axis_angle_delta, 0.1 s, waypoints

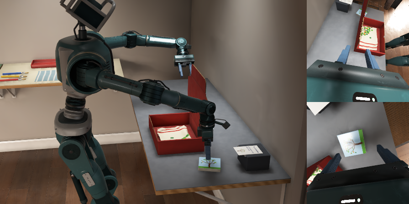R 565 -303 94, 8 -1 -100, -27 -96 -1, 110. L 573 258 265, 2 -76 -65, -100 -2 -1, 46. Base. Camera 121 -1897 996, 11 92 -38, 99 -12 -1

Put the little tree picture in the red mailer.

right position: 0.5 0.1 -0.5; rotation: -0.15 -0.07 0.99 1.6
left position: 0.0 0.0 0.0; rotation: 0.94 -0.15 0.30 0.8
base: -0.1 0.0 0.0
